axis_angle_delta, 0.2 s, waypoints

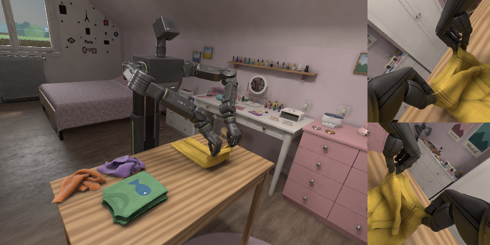R 617 -68 908, 4 1 -100, 94 33 4, 0, tips 12 31 104, 18 41 105, 2 39 106, -10 37 101, -24 40 92. L 617 69 908, 4 -1 -100, -94 35 -4, 0, tips 11 -29 105, 14 -41 105, 4 -40 105, -10 -38 102, -23 -40 92. Base. Camera 1100 -755 1387, -67 64 -37, 67 74 8

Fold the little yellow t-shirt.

right position: -0.7 0.0 1.0; thumb: 0.3 1.5 -0.6; index: -0.1 -1.1 -0.5; middle: 0.2 -0.6 -0.3; ring: 0.0 0.1 0.1; little: 0.0 0.0 0.0
left position: -0.7 0.0 1.0; thumb: 0.3 -1.8 -0.7; index: 0.2 1.1 -0.4; middle: 0.0 0.5 -0.2; ring: 0.0 0.0 0.0; little: 0.0 0.0 0.0
